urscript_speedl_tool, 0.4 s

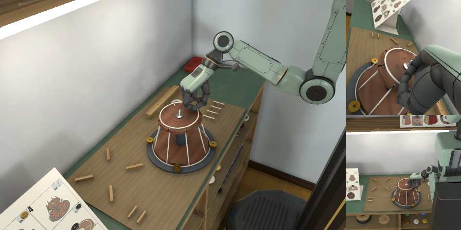R 55 604 763, -1 99 -13, -91 -6 -41, 0, tips 23 46 128, 26 60 130, 8 54 78, -14 51 69. Base. Camera 779, -3 63 77, 100 5 0

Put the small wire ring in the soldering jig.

speedl(in_tool([-0.002, -0.003, 0.019, 0.04, -0.02, 0.00]), a=5)
rq_move(255)
set_thumb([-0.001, -0.004, 0.003])
set_index([0.001, 0.003, 0.000])
set_middle([0.000, -0.003, 0.000])
set_ring([0.000, 0.001, 0.002])
set_base([0.000, 0.000, 0.000])
